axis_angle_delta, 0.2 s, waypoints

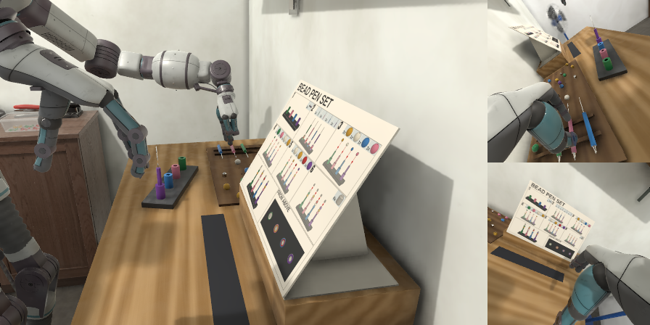R 490 -349 289, 0 0 -100, 100 0 0, 119, tips 21 -14 152, 30 130 154, 6 130 155. L 645 462 63, 5 1 -100, -33 94 -1, 14, tips 21 -34 153, 23 -83 155, 9 -54 93. Base. Camera 720 -845 482, -1 93 -37, 100 1 -1

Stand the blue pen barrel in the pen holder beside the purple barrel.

right position: -0.1 0.0 0.0; rotation: 0.57 -0.77 0.27 0.2; thumb: 0.0 0.0 0.0; index: 0.0 0.0 0.0
left position: -1.3 -0.3 0.1; rotation: 0.19 -0.30 0.93 29.3; gripper: 1.4; thumb: 0.0 0.0 0.0; index: 0.1 0.0 0.0; middle: 0.0 0.0 0.0
base: 0.0 0.0 0.0
